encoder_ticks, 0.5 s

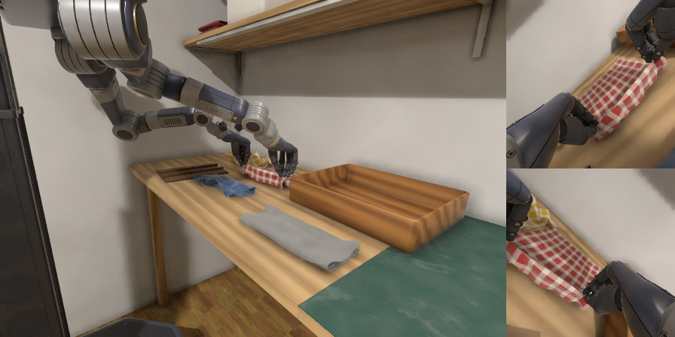R joints -60 76 110 87 -32 -42 -68, 578 -70 818, 14 3 -99, 98 17 14, 0, tips 13 43 123, 20 53 126, 3 47 124, -13 47 122, -28 49 109. L joints 47 43 -85 94 17 -59 38, 556 127 811, 14 -2 -99, -98 17 -14, 0, tips 13 -44 123, 22 -50 126, 5 -49 125, -13 -47 122, -28 -49 109. Torso joints 554. Base. Camera 0 -721 1070, 56 78 -27, 82 -58 1
1362,2916,3304,3036,1687,1570,1269,0,13,43,123,20,53,126,3,47,124,-13,47,122,-28,49,109,2581,2538,1085,3114,2239,1380,2483,0,13,-44,123,22,-50,126,5,-49,125,-13,-47,122,-28,-49,109,554,0,0,2048

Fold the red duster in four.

1393,2922,3308,2990,1626,1583,1302,0,18,68,111,19,33,117,5,42,121,-13,47,122,-28,49,109,2543,2561,1108,3066,2282,1376,2471,0,18,-70,110,19,-32,117,4,-43,121,-13,-48,122,-28,-49,109,554,0,0,2048
